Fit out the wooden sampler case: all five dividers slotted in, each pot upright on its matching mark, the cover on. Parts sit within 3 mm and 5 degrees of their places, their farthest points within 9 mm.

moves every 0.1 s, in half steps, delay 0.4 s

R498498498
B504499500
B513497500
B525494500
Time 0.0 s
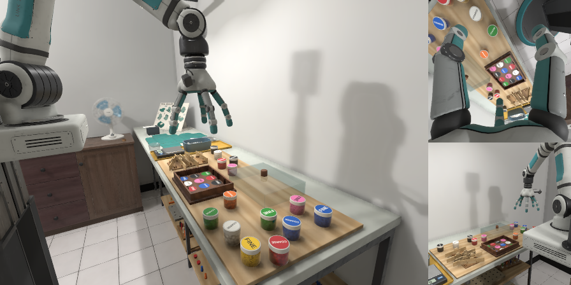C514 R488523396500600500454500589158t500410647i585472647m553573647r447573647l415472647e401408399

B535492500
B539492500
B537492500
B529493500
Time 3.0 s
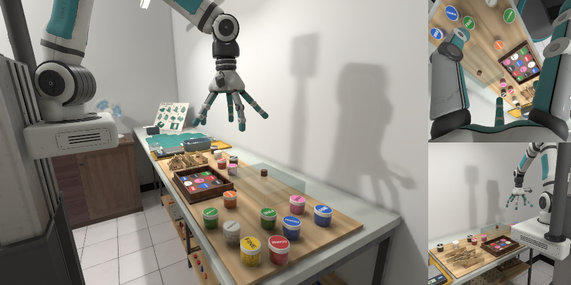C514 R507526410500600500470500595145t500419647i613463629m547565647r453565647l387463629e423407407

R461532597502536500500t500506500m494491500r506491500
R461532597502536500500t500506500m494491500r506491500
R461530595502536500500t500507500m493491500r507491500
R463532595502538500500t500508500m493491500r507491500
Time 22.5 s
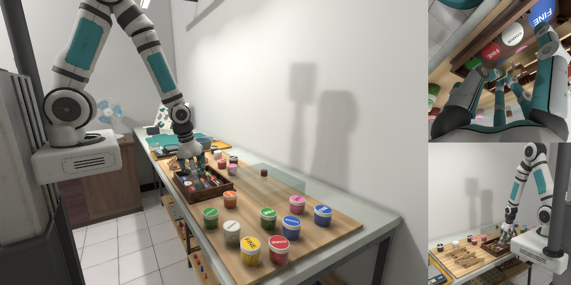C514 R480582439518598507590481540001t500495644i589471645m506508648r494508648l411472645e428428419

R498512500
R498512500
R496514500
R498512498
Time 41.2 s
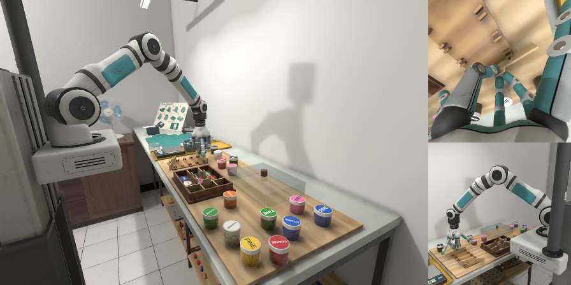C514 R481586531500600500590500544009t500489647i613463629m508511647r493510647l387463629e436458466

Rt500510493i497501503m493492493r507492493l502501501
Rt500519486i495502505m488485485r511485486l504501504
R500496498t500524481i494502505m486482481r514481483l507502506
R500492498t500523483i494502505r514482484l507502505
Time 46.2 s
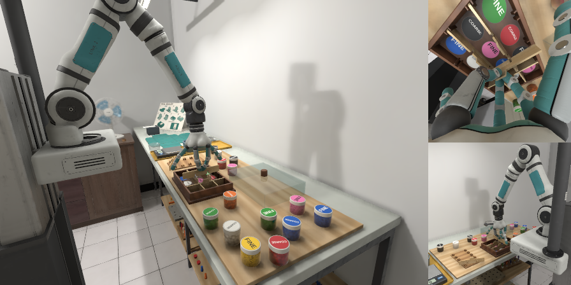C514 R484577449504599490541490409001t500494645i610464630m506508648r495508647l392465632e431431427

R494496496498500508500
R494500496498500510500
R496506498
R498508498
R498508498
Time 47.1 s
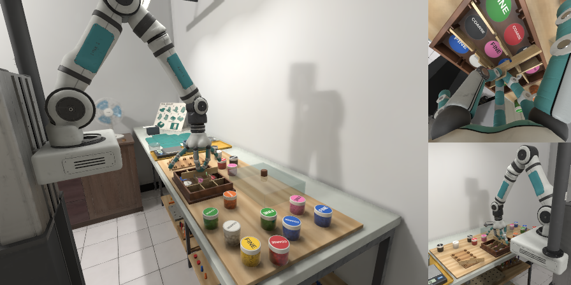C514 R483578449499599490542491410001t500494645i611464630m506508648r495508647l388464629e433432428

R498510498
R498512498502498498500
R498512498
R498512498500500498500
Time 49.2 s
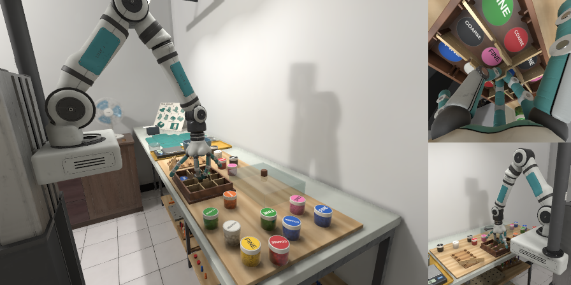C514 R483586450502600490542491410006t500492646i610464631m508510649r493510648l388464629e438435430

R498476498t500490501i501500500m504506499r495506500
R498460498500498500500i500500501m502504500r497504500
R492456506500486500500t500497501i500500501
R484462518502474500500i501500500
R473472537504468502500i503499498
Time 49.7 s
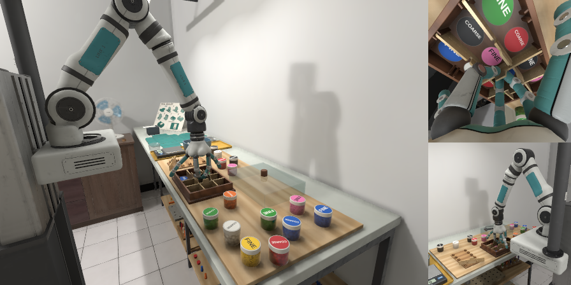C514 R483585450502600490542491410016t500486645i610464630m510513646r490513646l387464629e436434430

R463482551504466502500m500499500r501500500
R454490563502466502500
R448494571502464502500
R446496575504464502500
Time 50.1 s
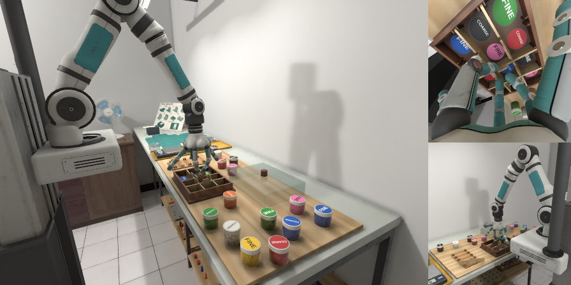C514 R481577453503600492553491416023t500481646i611464631m512516647r488516646l387464629e429430428

R448498573504464502500
R448498573504462502500
R448498573504462504500
R448498573504464504500
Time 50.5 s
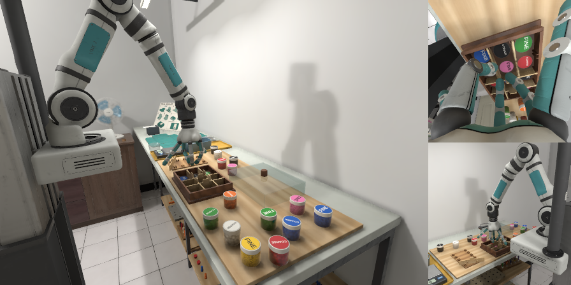C514 R471575468504600494574493433022t500481646i613463629m512515647r489516646l387464629e423429433

R448500573504464504500
R448500575502464504500
R448502571502466504500
R452506565502466504500
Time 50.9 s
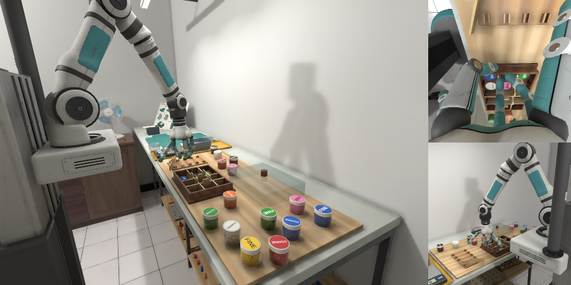C514 R459575485503600497590496457022t500481646i613463629m512515647r489516646l387464629e419431440

R459512553502468504500
R475518535502476502500
R488522516502486502500
R496514504502494502500
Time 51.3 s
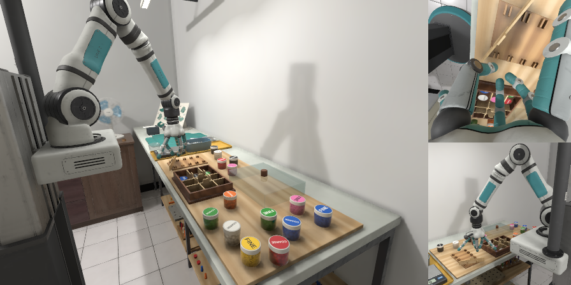C514 R448576502502600499598498482022t500481646i613463629m512515647r489516646l387464629e416434448

R498502498502498500500
hold
hold
R500510498t500501500m498499500r500499500
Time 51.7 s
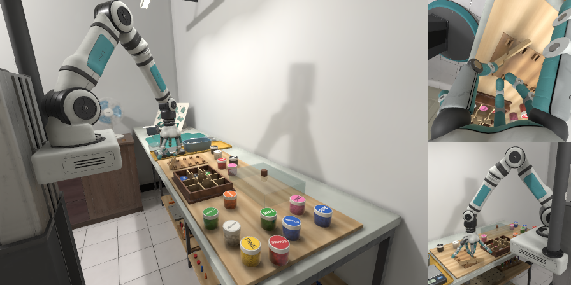C514 R444580509500600499600500498022t500481646i613463629m512515647r489516646l387464629e417437453

R500522498t500505500m497496500r502496500
R500526498m497496500
R500522498t500505500m497495500r503496500
R500514496t500505500m497495499r503496500
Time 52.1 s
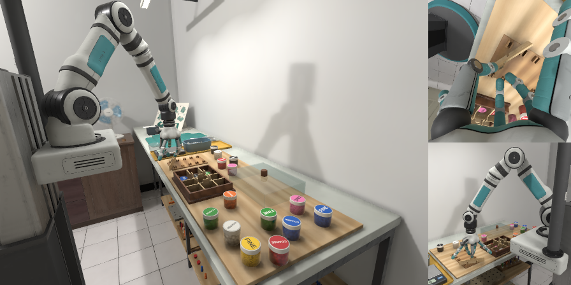C514 R443580509500600500600500498022t500481646i613463629m511515647r489516646l387464629e417437453

R500506496t500505500m496495499r503496500
Rt500505500m496496500r503496500
Rt500505500m496496500r503496500
Rt500499500m499500499r504495500
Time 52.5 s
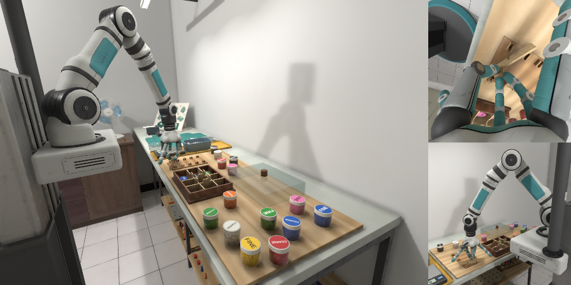C514 R444586509500600500600500498012t500487647i613463629m508511647r491512647l387464629e418440456

Rt500499499r505494501
Rt500511494i499501501m493491494r507492494l502500502
R500496498t500520488i496501504m488484489r511486487l505501505
R500492498t500526483i493502506m484480484r514482481l506502505
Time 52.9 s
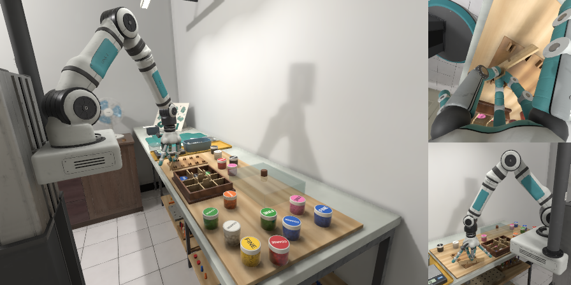C514 R444586509500600500600500498004t500491648i613463629m506508648r493509648l387464629e418440456

R498488498t500524483l506502505
R498474498i494502505l506502505
R500460496500502500500t500522484i494502505m485479483l506502505
R504454492500512500500i494502505l506502505
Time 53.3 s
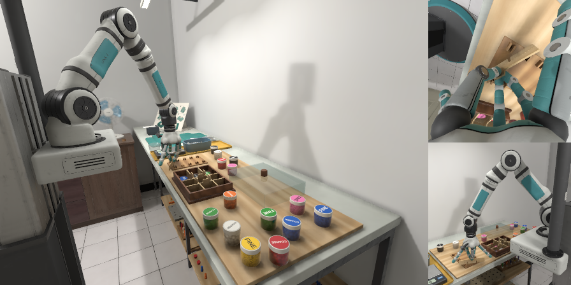C514 R444586509500600500600500498001t500493646i609464632m505507647r494507648l392465633e418439456

R510456484500524498500
R519464471500530496500
R527474459500534496500
R537482447500536498500
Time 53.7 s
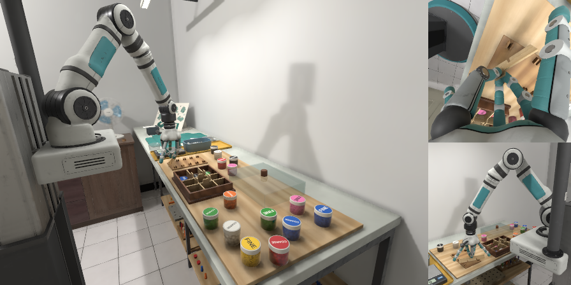C514 R444580509500600500600500497000t500493646i603466637m505507647r494507647l397467638e416436451

R542488441498536498500m485479482r514483484
R544494439498536496500
R544496439498538496500
R542498437498538496500
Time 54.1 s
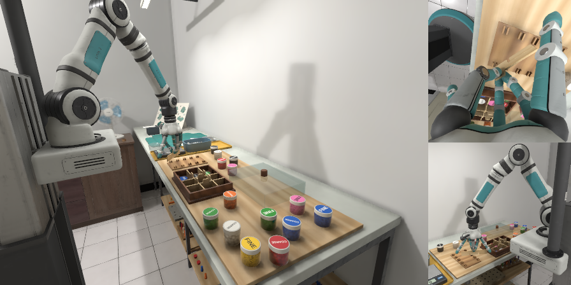C514 R449573502502600500596498473000t500493646i600467640m505507647r494507647l400468640e416431444

R544498437498538496500
R544498437498538496500
R544498439498536496500t499522484m484479481r514483485
R544500439496536498500
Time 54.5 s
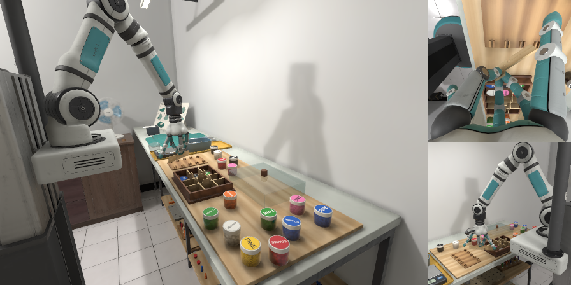C514 R458572489504600498585496447000t500493646i600467640m505507647r494507647l400468640e419430438

R542502439496536498500
R542506441496534498500
R539510445498532498500t499522484m484478480r514484486
R525516461498526498500
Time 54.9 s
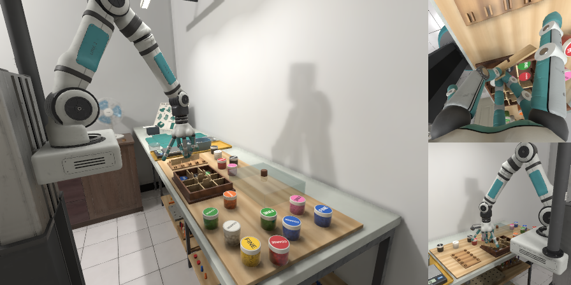C514 R468572475505600495567493426000t500493646i600467640m505507647r494507647l400468640e422429433

R511520480498516498500
R504512492498508498500
R502504496
Rt499522484m483478480
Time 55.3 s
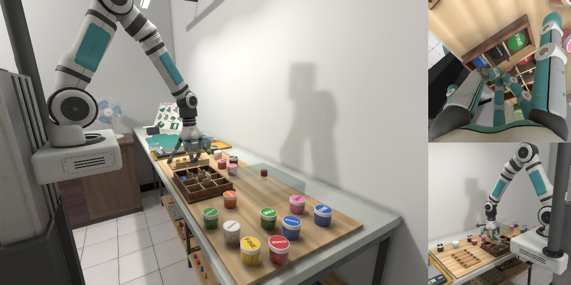C514 R477574463504600492546491411000t500493646i600467640m505507647r494507647l400468640e427430431

Rt499522484r513485487
Rt499522484m483478479
Rt499522484
Ri505499496l495498496
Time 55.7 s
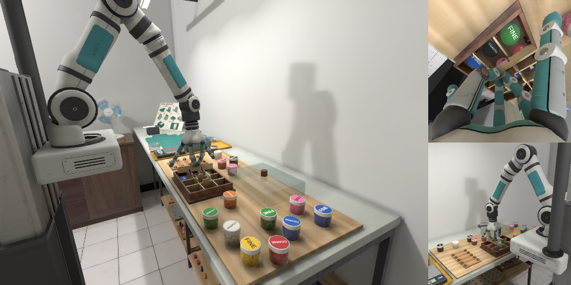C514 R478577462504599490541490409000t500493646i600467640m505507647r494507647l400468640e429431432

hold
hold
Ri504498496l495499496
Ri504498496l495499496
Ri504498496l496499496
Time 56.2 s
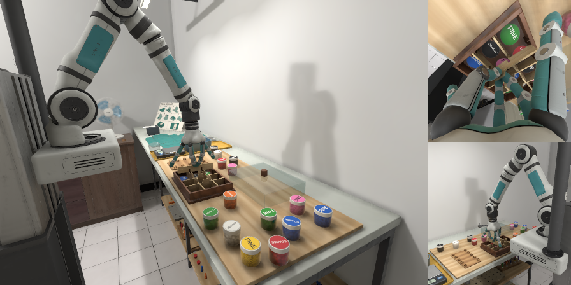C514 R478577462504599490541489409000t500493646i602467639m504507647r494507647l398467639e429431432

Ri506498494l496498496
Rl496498496
hold
hold
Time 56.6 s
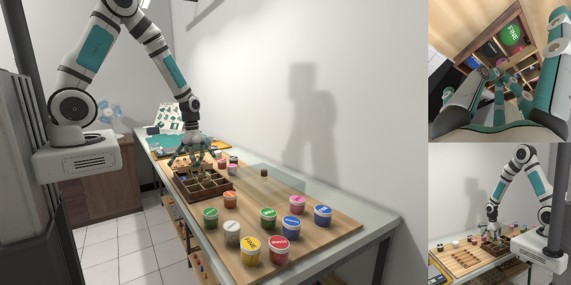C514 R478577462504599490541489409000t500493646i606465634m504507647r494507647l393465634e429431432

R498498496502498498500
R496496496506496496500
R496498496508496494500
R498504496
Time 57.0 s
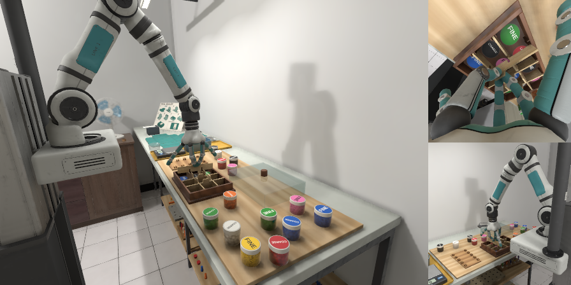C514 R478577462504599490541490409000t500493646i611464630m504507647r494507647l389463630e429431432

R498508498
R500510498
R500508498
R500506498
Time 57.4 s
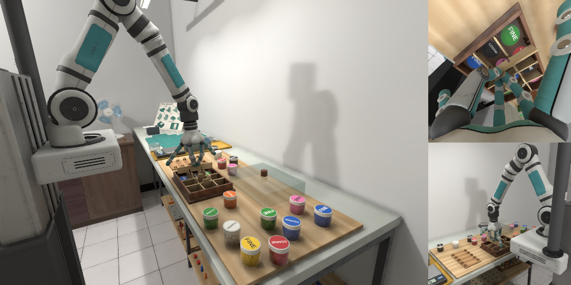C514 R478577462508600494542492410000t500493646i611464630m504507647r494507647l389463630e427430431

R500506498
R500508496
R500510496502500498500
R498512496
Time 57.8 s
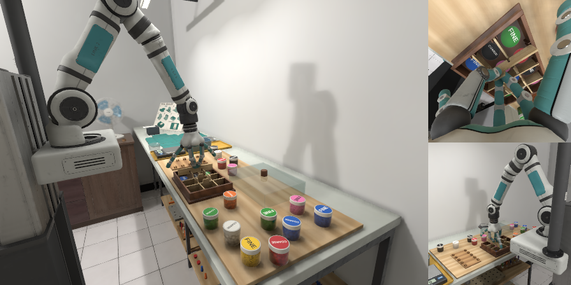C514 R478579462508600494543491410000t500493646i611464630m504507647r494507647l389463630e429431432

R498512496
R498514498500500498500
R500514498502500498500
R498514498
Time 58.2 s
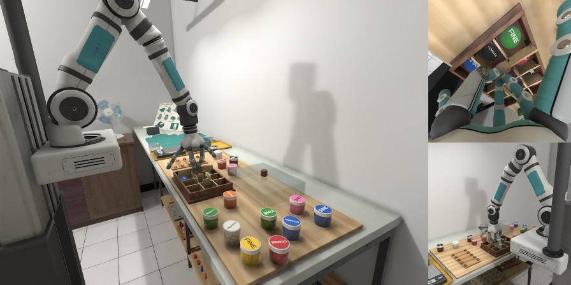C514 R478581462509599495543492410000t500493646i611464630m504507647r493507647l389463630e430432433

R498514498
R500514498
R500514498
R500514498
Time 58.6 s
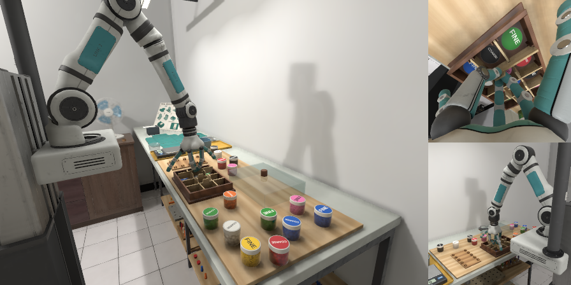C514 R478583462510599496542492410000t500493646i611464630m504507647r493507647l389463630e431433434

R498512498
hold
R498508496
hold
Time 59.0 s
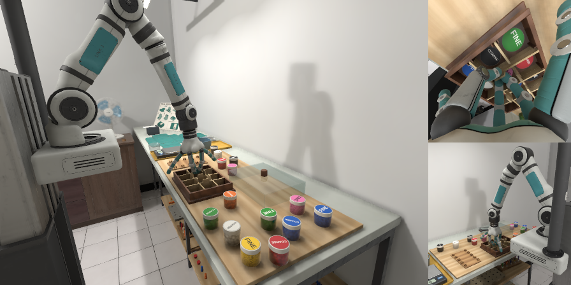C514 R478586462510599496542492410000t500493646i611464630m504507647r493507647l389463630e433434435

hold
R498502498t500513492m489486489r508490493
R498498498t500502499i501500500m499497499r501498499
Rt500499500i500501500m501500500r499500500
Ri499500500m502500499r498500499
Rt500500499m502500499r499500499
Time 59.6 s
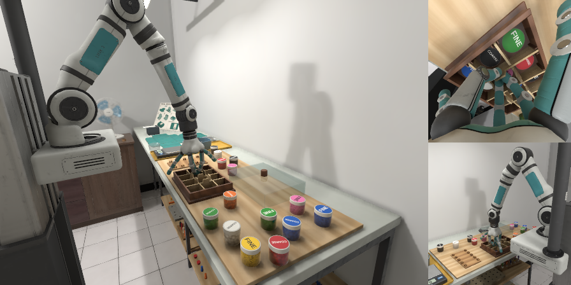C514 R478586462510599496542492410001t500494646i611464630m504507647r493507648l389463630e433434435

Rt500499499m501500499r499500499
R500498496t500496499m502502499r498503499
R500494496t500491500i502500499m505506499r496506499
R498478496t500489501i503499498m507508500r495510499l499500499
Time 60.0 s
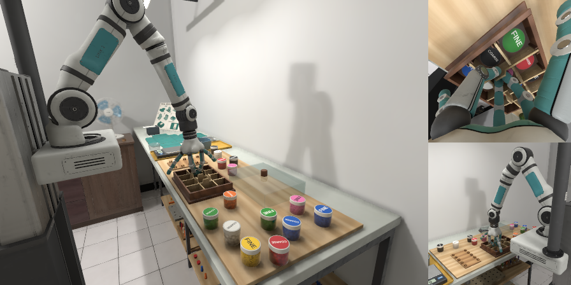C514 R477586462510599496542492410006t500491646i609464631m506509647r491509648l389463630e433434435

R498462498t500488501i502500499m507509501r494511500
R502456506t500489500i502500499m506509500r495509500
R508460518t500489500m506509500r495508500
R515470534500500502500t500489500m506509500r494508500
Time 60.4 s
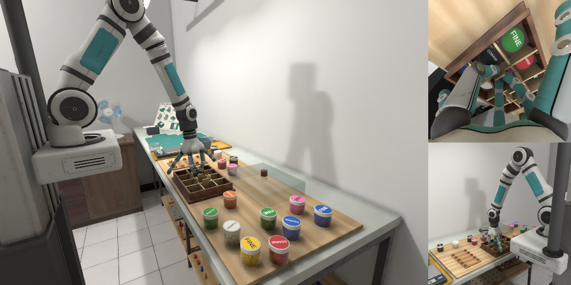C514 R478584462510599496542492410019t500483646i611464630m510514646r488514646l388463630e431433434

R519480549502500504500t500490500m506509500r494508500
R526486567502500504500m504506500
R530490579
R534494589502500504500
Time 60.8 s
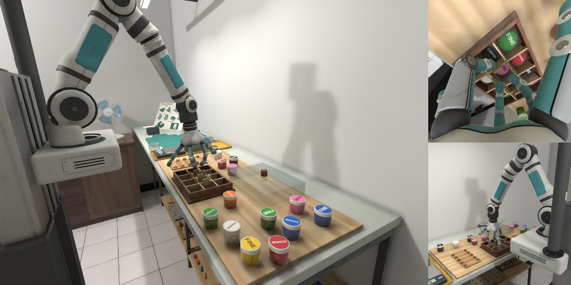C514 R479576466509599496542492410045t500469646i613464629m518524646r482525646l388463629e427431432

R537498593
R537498595504500504500
R537498593504500504500
R537498593504498504500
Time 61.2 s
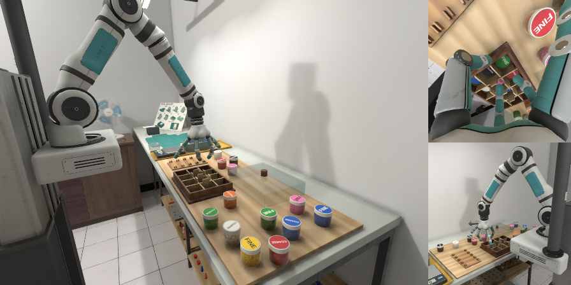C514 R486574484506600497543494410058t500463646i613464629m522530646r478530646l388463629e432436440

R537498595
R537500593502500502500
R534502589502500502500
R530506575504500502500
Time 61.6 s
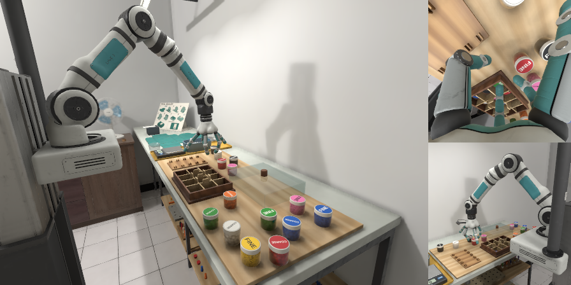C514 R494574505503600498543497410059t500463646i613464629m522530646r478530646l388463629e438445450

R522510557504500502500
R513518534
R506520516
R502512504502500500500
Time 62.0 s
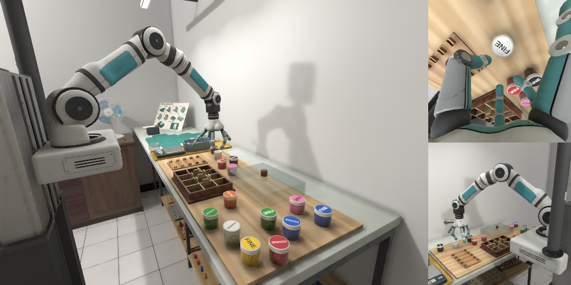C514 R502575525501600499543499410059t500463646i613464629m522530646r478530646l388463629e443458460

hold
hold
hold
R500518498t500502500m498497500r501498500
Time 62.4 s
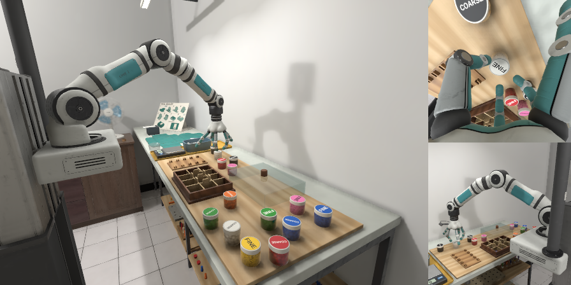C514 R504579530500600500543500410059t500463646i613464629m522530646r478530646l388463629e445465464

R500536498t500504500m498496500r502497500
R500534496m498496500
R500518498t500504500m497496500r502497500
Rt500504500m497496500r502497500
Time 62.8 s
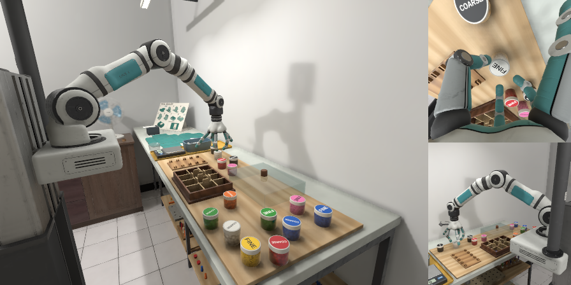C514 R504581530500600500543500410058t500463646i613464629m521530646r478530646l388463629e446466464

R498500496t500504500m497496500r502497500
R498498496t500504500m497496500r502497500
Rt500499500m499500500r502497500
Rr502497500
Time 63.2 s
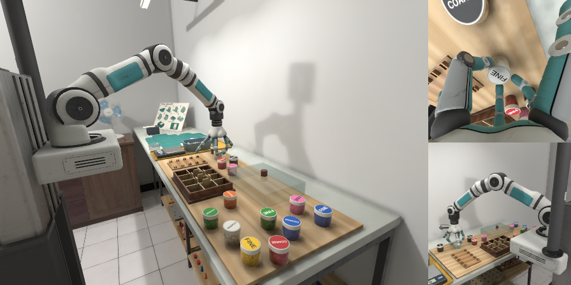C514 R504586530500600500543500410046t500469646i613464629m518524647r481526646l388463629e447468465

Rt500502499m499497499r501500500
Rt500507498i498500502m496494498r503497498l502501502
R500496498t500511496i496501504m494491496r505494497l504502504
R500492498t500511496i494502505m493491496r505493496l506502505
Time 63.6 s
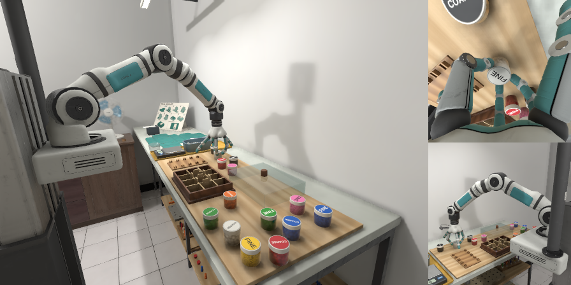C514 R504586530500600500543500410043t500469646i613464629m517523647r482524647l388463629e447468465

R500486498i494502505l506502505
R498472496i494502505l506502505
R498458496500498500500i494502505m494492496l506502505
R498448494500494500500i494502504l506502504
R498448488500490500500i494502504r505494497l506502504
R497452478500488500500i493502504l507502504
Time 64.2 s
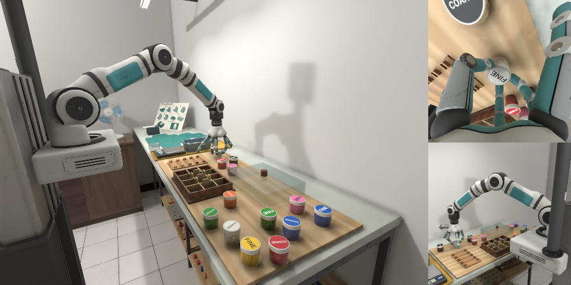C514 R504584530500600500543500410041t500471646i607465634m516522647r483523646l394466634e446467464

R497456470500486500500i493502504l507502504
R495464462500484500500i493502504l507502504
R495470456500484500500i494502503l506502503
R495476450500482500500
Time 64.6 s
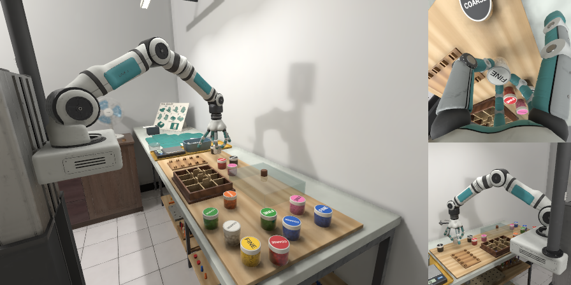C514 R504574528500600500548500412041t500471646i599468640m516522647r483523646l401468640e444460461

R492480442500482500500
R492486432500480500500
R492492424498480500500
R490496410498478500500
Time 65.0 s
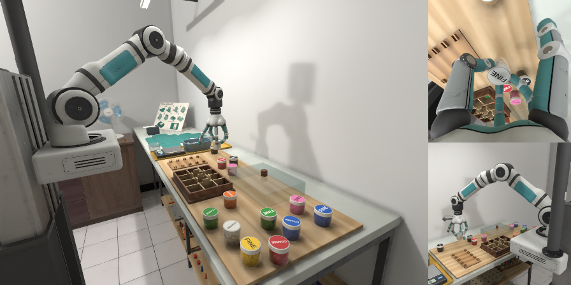C514 R503567520501600501558500419041t500471646i591470644m516522647r483523646l409470644e441452455

R487498398500476502500
R487496390500478502500
R487498390500478500500
R487498392498478500500
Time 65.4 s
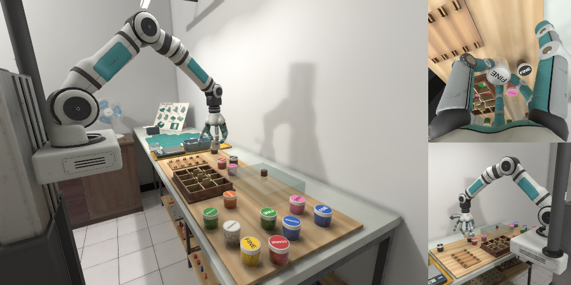C514 R501565503501600500572500430041t500471646i590471644m516522647r483523646l410471644e439443446

R487498390498478500500
R489498390500478500500
R489498390500480500500
R487498392498482500500
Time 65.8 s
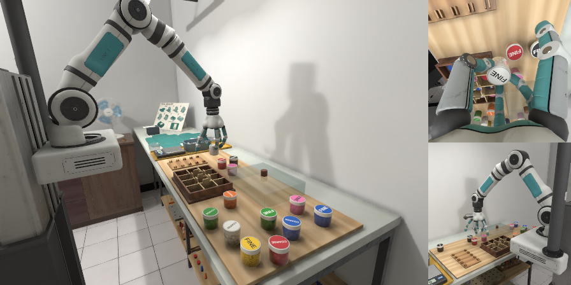C514 R498565479500600501583500444041t500471646i590471644m516522647r483523646l410471644e435435435

R487498392498484500500
R487502396498486500500
R489506402498486500500
R492510420498486500500
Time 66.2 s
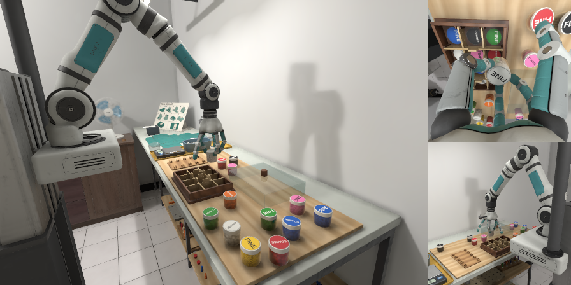C514 R496565459500600501590500456041t500471646i590471644m516522647r483523646l410471644e431430424

R492514440500488500500
R493520462500492500500
R497522480498496500500
R498514492498498500500i499500501m493492495r505495498l501500501
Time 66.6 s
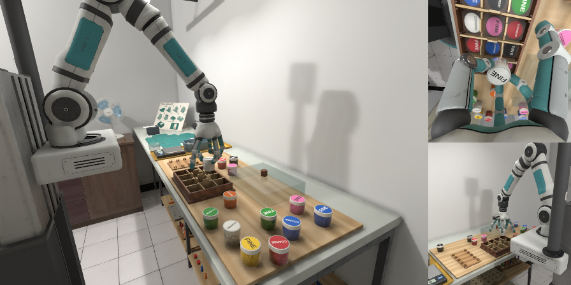C514 R493566437500600501594500466041t500471646i590471644m516522647r483523646l410471644e428427416

R500504498
hold
hold
hold
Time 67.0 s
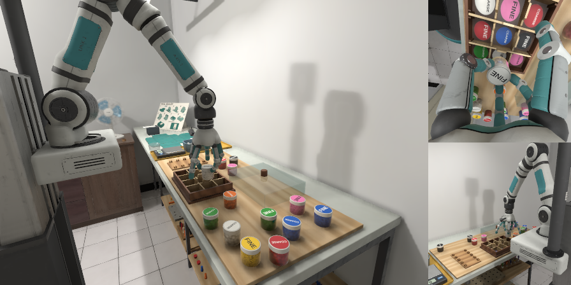C514 R492571430500600500596500472041t500471646i590471644m515522647r483523646l410471645e431428415

hold
R498500500
hold
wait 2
R498510500
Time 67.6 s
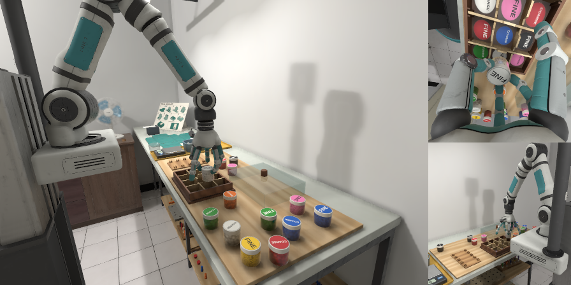C514 R492571430500600500596500472041t500471646i589471645m515523646r482523646l411471645e431428415

R498524502
R498534500
R500536498
R498532498
